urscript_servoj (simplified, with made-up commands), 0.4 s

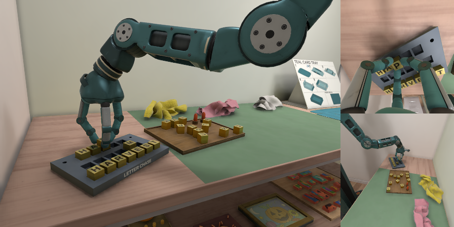R joints -17 23 73 16 -59 155, 546 166 46, 0 0 -100, -79 -61 0, 21, tips 0 -20 153, 15 8 152, -17 10 153. Torso joints 751. Camera 109 419 248, 64 -72 -26, -73 -68 6
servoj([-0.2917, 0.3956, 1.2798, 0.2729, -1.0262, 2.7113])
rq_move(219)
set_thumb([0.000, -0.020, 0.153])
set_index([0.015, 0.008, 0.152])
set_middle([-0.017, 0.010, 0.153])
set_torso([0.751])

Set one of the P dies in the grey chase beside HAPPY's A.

servoj([-0.2914, 0.3950, 1.2507, 0.2785, -0.9972, 2.7008])
rq_move(245)
set_thumb([0.000, -0.009, 0.148])
set_index([0.005, 0.003, 0.147])
set_middle([-0.006, 0.000, 0.146])
